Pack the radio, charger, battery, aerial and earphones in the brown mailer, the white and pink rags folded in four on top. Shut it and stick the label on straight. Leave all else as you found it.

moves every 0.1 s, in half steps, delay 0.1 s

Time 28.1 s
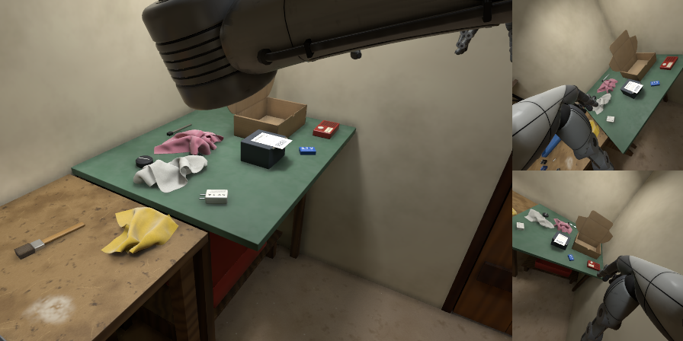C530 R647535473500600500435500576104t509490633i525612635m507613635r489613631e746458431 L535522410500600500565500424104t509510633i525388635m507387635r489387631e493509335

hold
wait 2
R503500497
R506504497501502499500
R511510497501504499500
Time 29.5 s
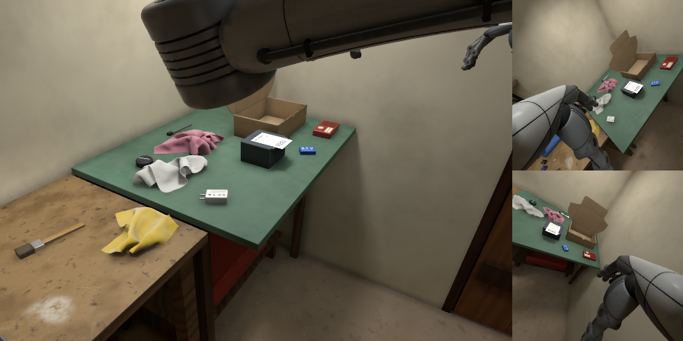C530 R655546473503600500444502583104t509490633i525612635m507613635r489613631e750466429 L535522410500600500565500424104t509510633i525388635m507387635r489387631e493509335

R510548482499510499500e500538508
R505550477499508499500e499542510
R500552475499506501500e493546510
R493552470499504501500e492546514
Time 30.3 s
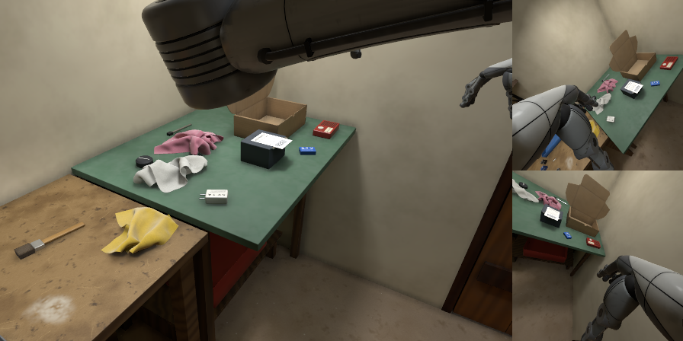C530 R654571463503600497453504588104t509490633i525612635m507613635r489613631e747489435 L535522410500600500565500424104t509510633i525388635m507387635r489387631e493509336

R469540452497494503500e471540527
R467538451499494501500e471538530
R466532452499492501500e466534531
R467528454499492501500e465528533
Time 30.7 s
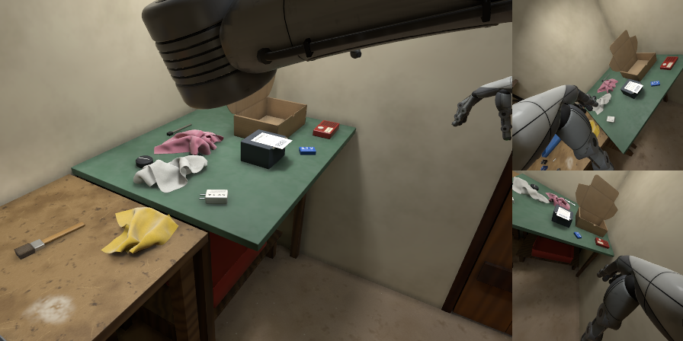C530 R648579454502600496451504587104t509490633i525612635m507613635r489613631e743495439 L535522410500600500565500424104t509510633i525388635m507387635r489387631e493509336

R470524454500490503500e463522531
R473518456501490501500e465516533
R476514459501490501500e466512531
R478512462501490501500e463508531
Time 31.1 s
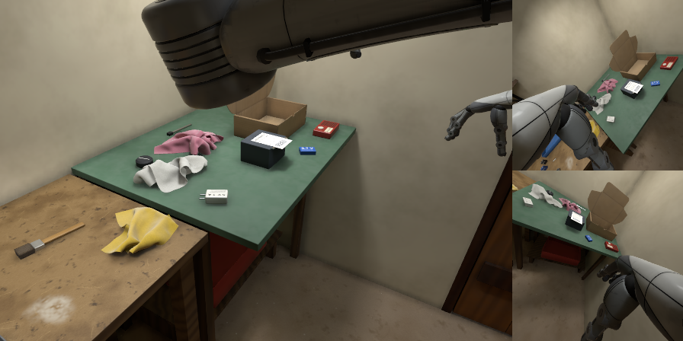C530 R640585444501600498444502583104t509490633i525612635m507613635r489613631e733502447 L535522410500600500565500424104t509510633i525388635m507387635r489387631e493509336

R483508466500490500500e463504529
R487506470500492500500e470502524
R490504476501492501500e473502519
R493502479501494501500e478500517
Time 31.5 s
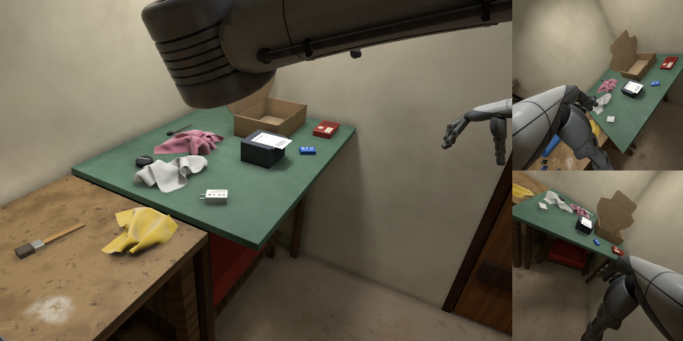C530 R637587437500600499438501579104t509490633i525612635m507613635r489613631e726503452 L535522410500600500565500424104t509510633i525388635m507387635r489387631e493509336

R494500483500494500500e480498514
R496500487e483498511
R497500492500498500500e489498509
R499498493
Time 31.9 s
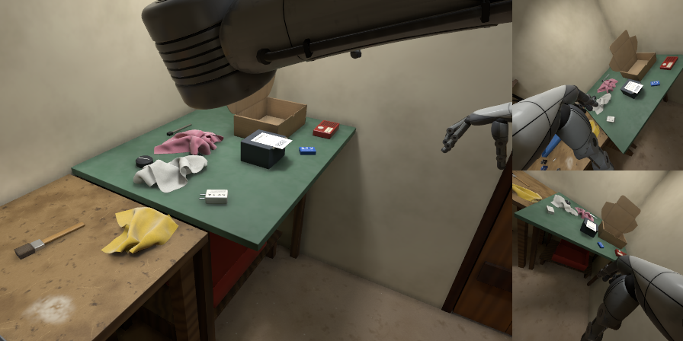C530 R636587435500600500436500577104t509490633i525612635m507613635r489613631e724503454 L535522410500600500565500424104t509510633i525388635m507387635r489387631e493509336

hold
hold
hold
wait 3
L499500499501504501500
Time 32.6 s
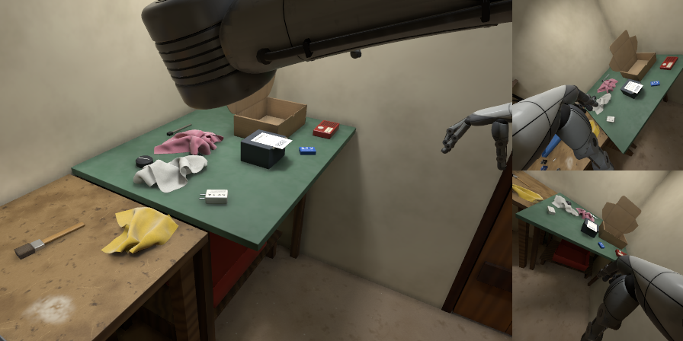C530 R635587434500600500435500576104t509490633i525612635m507613635r489613631e723503455 L535522410500600500565500424104t509510633i525388635m507387635r489387631e493509336

L494500500503508503500e499508490
L493500501504510504500
R500498497 L490500504507514507500e500516483
L486502506509518511500e501526476
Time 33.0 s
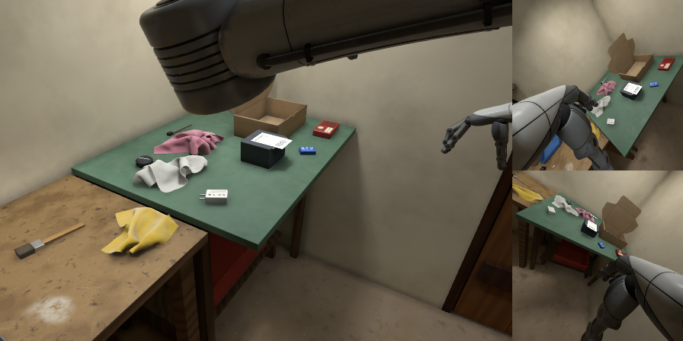C530 R635587434500600500435500576104t509490633i525612635m507613635r489613631e723503455 L534522411497600502560503420104t509510633i525388635m507387635r489387631e493511333

L482502507510522513500e503528472
L479500507511524517500e501528467
L475500506511526523500e501530465
L469498506513530530500e503534458
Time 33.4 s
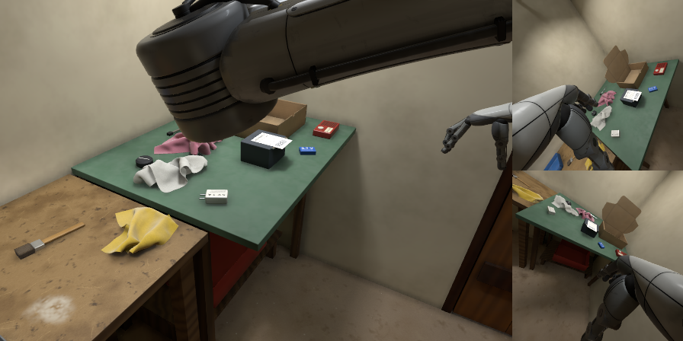C530 R635587434500600500435500576104t509490633i525612635m507613635r489613631e723503455 L529522414487599511544516411104t509510633i525388635m507387635r489387631e493517327

L465496505513530535500e504534453
L460492500513530544500e505532452
L458488497513532552500e508536446
L456484493512532562500e511540441
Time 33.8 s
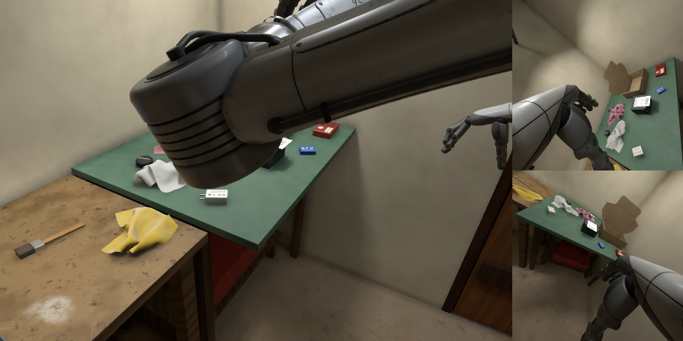C530 R635588434500600499435500576104t509490633i525612635m507613635r489613631e723503455 L520521416462589525515532407104t509510633i525388635m507387635r489387631e494524316

L456478488509530571500e512538439
L457474481506528579500e514536435
L463470475505524589500e518534431
L471464469502522598500e521534428
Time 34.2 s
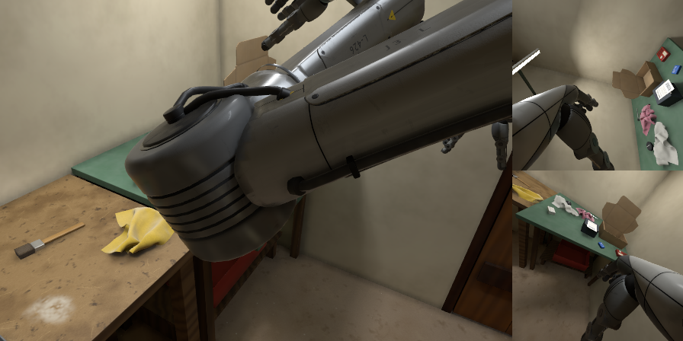C530 R635587434500600499435500576104t509490633i525612635m507613635r489613631e723503455 L509514414428556542474534410104t509510633i525388635m507387635r489387631e497532302

L481462462498518605500e523530428
L497460458494514612500e525528426
L514460455491510617500e528522426
L535464453490508625500e529520425
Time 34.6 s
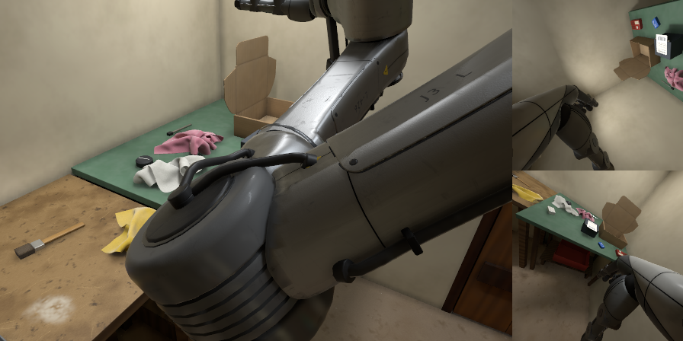C530 R635587434500600500435500576104t509490633i525612635m507613635r489613631e723503455 L506503406415491552448497415104t509510633i525388635m506387635r489387631e502537286

L558472453487508630500e531516423
L583482453487506636500e532512425
L610492454491508643500e532506428
L641510454494514651500e531500432
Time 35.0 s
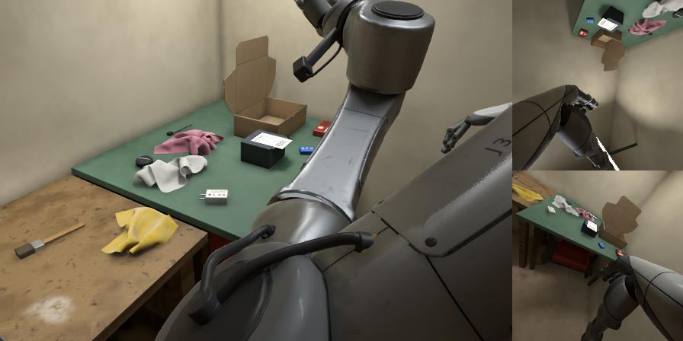C530 R635587434500600500435500576104t509490633i525612635m507613635r489613631e723503455 L523495397462430560474445420104t509510633i525388635m506387635r489387631e508539269

L665534455496524656500e525496440
L671558458497534649500e517492457
L652578462497540632500
L621594465492540616500e499492493
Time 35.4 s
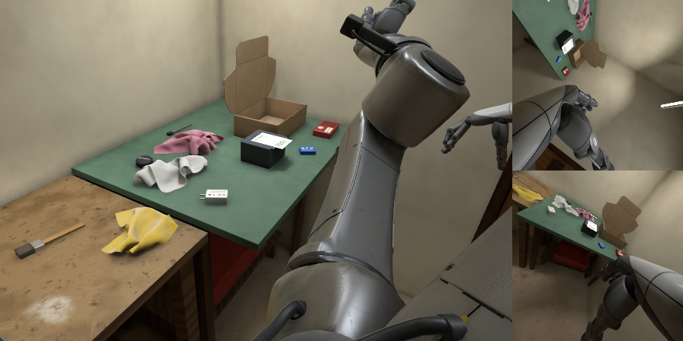C530 R635587434500600500435500576104t509490633i525612635m507613635r489613631e723503455 L561505387554441560526444421104t509510633i525388635m506387635r489387631e512537259

L587608468485538606500e487486504
L551618468481534599500e479480510
L514624469478528596500e476478510
L483624469477520592500e479480510
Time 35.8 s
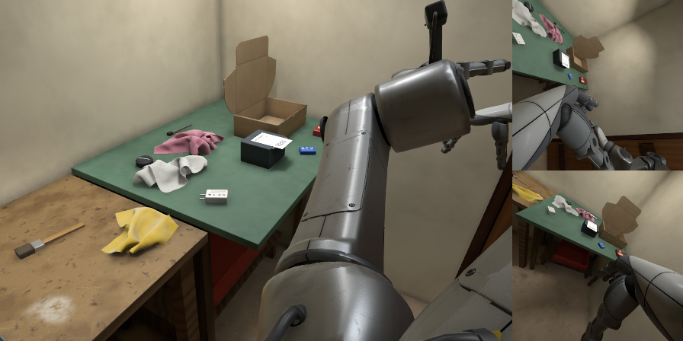C530 R635587434500600500435500576104t509490633i525612635m507613635r489613631e723503455 L579529381589498545541461417104t509510633i525388635m506387635r489387631e511535259

L456618468475514588500e482480507
L435606464474510584500e486482506
L421592461472506579500e489486503
L413576462474502572500e492488503
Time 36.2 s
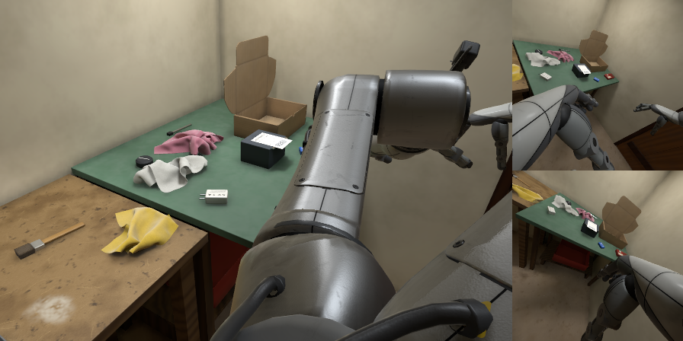C530 R635587434500600500435500576104t509490633i525612635m507613635r489613631e723503455 L567561372569566528553479418104t509510633i525388635m506387635r489387631e508531258

L409560464475500565500e492488503
L412544464475500560500e493494501
L419530465478498551500e496496501
L429520467481496545500e496496501
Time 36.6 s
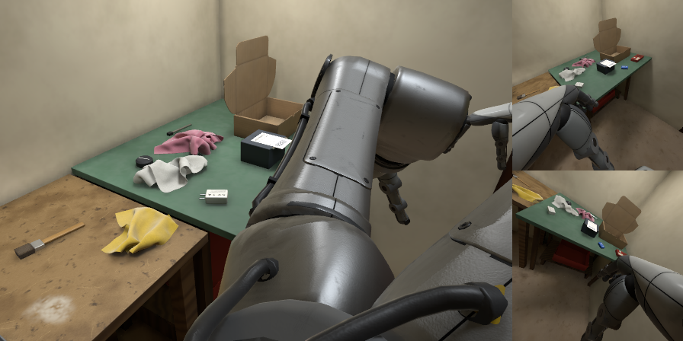C530 R635587434500600500435500576104t509490633i525612635m507613635r489613631e723503455 L545575364531594513560491420104t509510633i525388635m506387635r489387631e507528257

L438512469483496537500e497496503
L450504476488496530500e497498503
L463500480489496523500e499500504
L477500486493496516500
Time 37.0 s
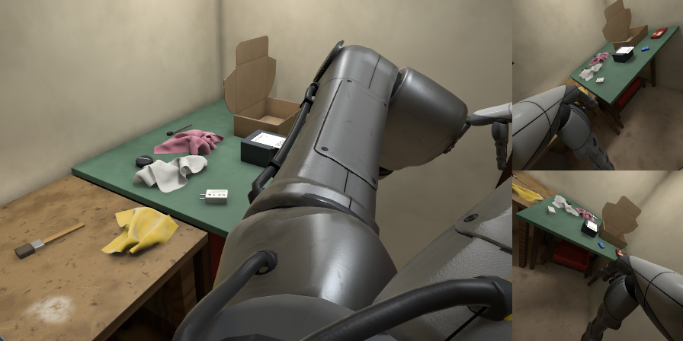C530 R635587434500600500435500576104t509490633i525612635m507613635r489613631e723503455 L531577357505600503564499423104t509510633i525388635m506387635r489387631e506527257

L490500493497498509500
hold
hold
hold
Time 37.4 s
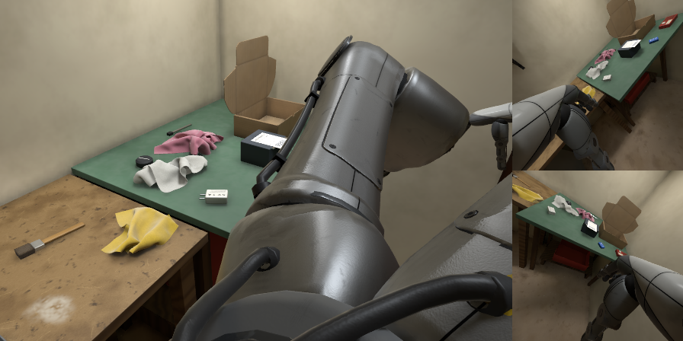C530 R635587434500600500435500576104t509490633i525612635m507613635r489613631e723503455 L528577356500600500565500424104t509510633i525388635m506387635r489387631e506527257

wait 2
L501498496
L503498494
L503498497
hold
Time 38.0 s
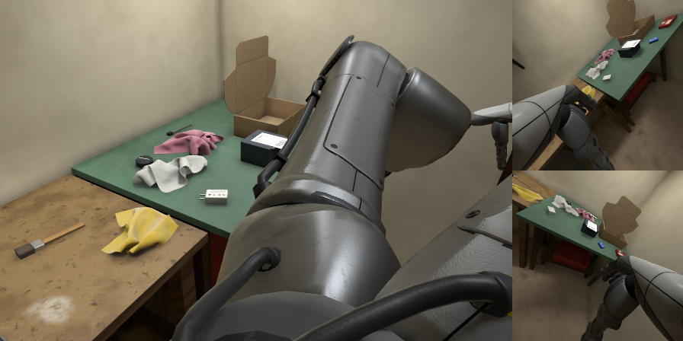C530 R635587434500600500435500576104t509490633i525612635m507613635r489613631e723503455 L528577356500600500565500424104t509510633i525388635m506387635r489387631e506526257

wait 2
R496500499501498501500
R483500497503494500500e493518501
R467498496504492501500e487534499
R450496496504488504500e483546494
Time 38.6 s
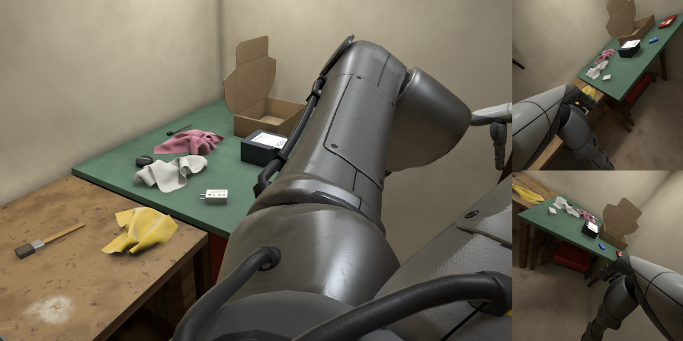C530 R633588434500600501433499574104t509490633i525612635m507613635r489613631e721507455 L528577356500600500565500424104t509510633i525388635m506387635r489387631e506527257

R436494499506486506500e479560490
R425490499510486507500e474578483
R418484501511486508500e472588475
R414478505511486508500e469594466
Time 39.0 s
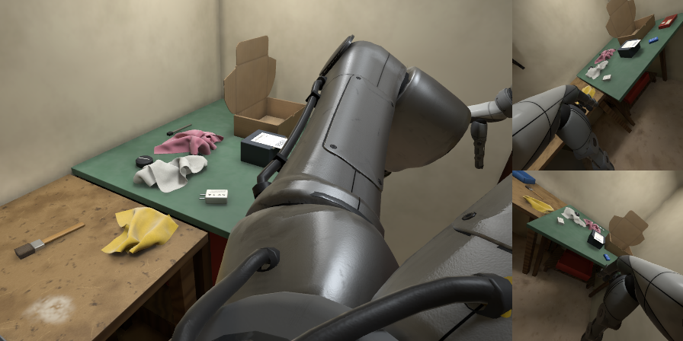C530 R617586435495600506426493567104t509490633i525612635m507613635r489613631e716523451 L528577356500600500565500424104t509510633i525388635m506387635r489387631e506527257

R417474513511490508500e467602454
R424470523511494508500e467606439
R437468533510498507500e467606425
R456470544506502506500e467602414
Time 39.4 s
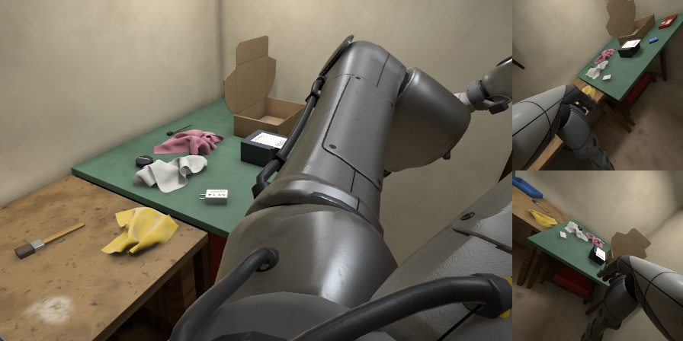C530 R601581438490599512422485561104t509490633i525612635m507613635r489613631e710539444 L528577356500600500565500424104t509510633i525388635m506387635r489387631e506527257

R478478554504506504500e467596403
R500488559503510500500e465588396
R523502562500512497500e467578391
R543516559496514496500e468566390
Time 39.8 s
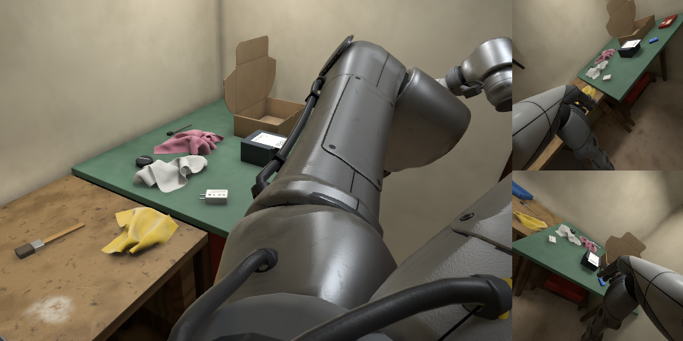C530 R595576450489599513425483563104t509490633i525612635m507613635r489613631e703559424 L528577356500600500565500424104t509510633i525388635m506387635r489387631e506527257

R561528552493514493500e468556393
R574536542493512493500e471544398
R577542531491512492500e472534408
R574542519491510492500e474524421
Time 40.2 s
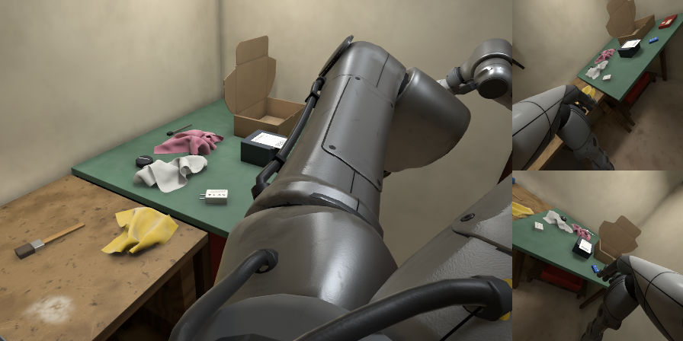C530 R607582461494600508430490571104t509490633i525612635m507613635r489613631e697571401 L528577356500600500565500424104t509510633i525388635m506387635r489387631e506527257

R565540511493508493500e478516434
R554532505494508494500e483512449
R538522498496506496500e487508468
R521512498e491504483
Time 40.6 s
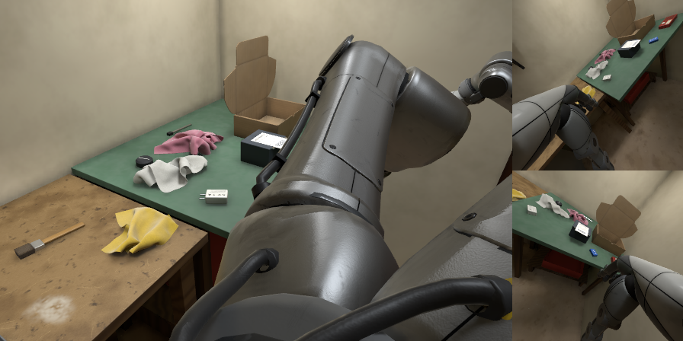C530 R622591464499600501435499576104t509490633i525612635m507613635r489613631e693576385 L528577356500600500565500424104t509510633i525388635m506387635r489387631e506527257

R508504500
hold
R503500500499500499500
hold
